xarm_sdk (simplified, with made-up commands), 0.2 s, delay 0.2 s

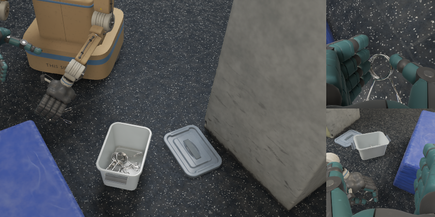R 660 5 456, 37 83 -41, 92 -39 5, 156, tips 0 -96 181, 43 93 184, 14 93 184, -14 93 184, -43 93 184. L 624 59 117, 40 -47 -79, -91 -23 -33, 40, tips 0 32 179, 43 -33 183, 14 -33 183, -14 -33 183, -43 -33 183. Camera 1731 715 1454, -68 -6 -73, -16 98 8
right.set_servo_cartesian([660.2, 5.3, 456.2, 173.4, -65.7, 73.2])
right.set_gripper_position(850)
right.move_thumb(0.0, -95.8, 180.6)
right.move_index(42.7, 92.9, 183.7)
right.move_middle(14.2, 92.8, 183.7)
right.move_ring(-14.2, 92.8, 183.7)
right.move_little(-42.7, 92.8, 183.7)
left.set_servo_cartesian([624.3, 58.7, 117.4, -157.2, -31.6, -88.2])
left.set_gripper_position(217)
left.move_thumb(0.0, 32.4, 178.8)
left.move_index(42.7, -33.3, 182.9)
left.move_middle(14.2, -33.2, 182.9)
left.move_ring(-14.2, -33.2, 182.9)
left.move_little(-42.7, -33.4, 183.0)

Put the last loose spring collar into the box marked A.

right.set_servo_cartesian([660.3, 5.4, 456.1, 173.2, -65.7, 73.3])
left.set_servo_cartesian([647.8, 103.3, 139.1, -160.7, -32.2, -79.4])
left.set_gripper_position(135)
left.move_thumb(0.0, 16.8, 174.7)
left.move_index(42.7, -25.8, 181.1)
left.move_middle(14.2, -25.8, 181.1)
left.move_ring(-14.2, -25.8, 181.1)
left.move_little(-42.7, -24.9, 181.2)
